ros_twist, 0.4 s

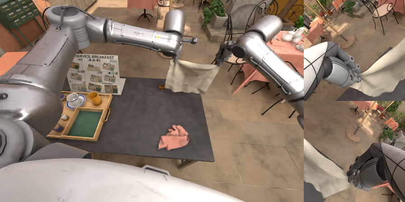R 730 -201 1177, 0 -1 -100, 97 24 -1, 0, tips 18 45 133, 26 56 135, 6 54 134, -11 47 60. L 707 33 1180, 0 0 -100, -100 6 0, 0, tips 17 -44 134, 27 -55 135, 7 -53 135, -12 -46 60. Base. Head 14 54. Camera 128 17 1571, 56 14 -82, 25 -97 0

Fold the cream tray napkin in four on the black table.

right_twist: {linear: {x: 0.000, y: 0.000, z: 0.002}, angular: {x: 0.00, y: 0.00, z: 0.00}}
right_gripper: {position: 0.000}
right_thumb: {thumb_x: 0.000, thumb_y: 0.000, thumb_z: 0.000}
right_index: {index_x: 0.000, index_y: 0.000, index_z: 0.000}
right_middle: {middle_x: 0.000, middle_y: 0.000, middle_z: 0.000}
right_ring: {ring_x: 0.000, ring_y: 0.000, ring_z: 0.000}
left_twist: {linear: {x: 0.000, y: 0.000, z: 0.002}, angular: {x: 0.00, y: 0.00, z: 0.00}}
left_gripper: {position: 0.000}
left_thumb: {thumb_x: 0.000, thumb_y: 0.000, thumb_z: 0.000}
left_index: {index_x: 0.000, index_y: 0.000, index_z: 0.000}
left_middle: {middle_x: 0.000, middle_y: 0.000, middle_z: 0.000}
left_ring: {ring_x: 0.000, ring_y: 0.000, ring_z: 0.000}
cmd_vel: {linear: {x: 0.000, y: 0.000}, angular: {z: 0.000}}
head: {pan: 0.00, tilt: 0.00}
